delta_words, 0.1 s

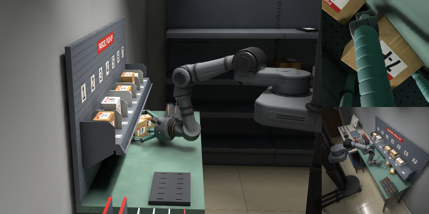R -126 654 1874, -85 11 51, 10 99 -6, 121. Camera 706, 0 29 96, 100 1 0

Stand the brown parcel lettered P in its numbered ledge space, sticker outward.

R right 0 tipaway 0 close 10
